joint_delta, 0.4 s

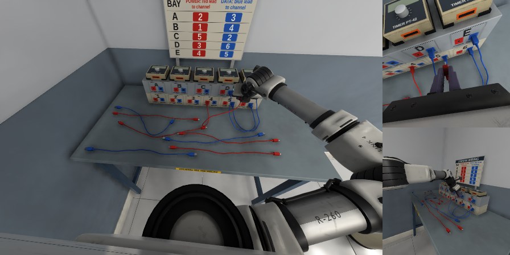R joints 80 102 -85 111 -103 59 44, 800 -194 149, 63 -5 -77, -9 -100 -1, 12. Torso joints 606. Base. Head 5 50. Camera 247 7 543, 64 6 -76, 9 -100 0

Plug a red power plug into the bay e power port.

R480459480374552464314488 B500500500
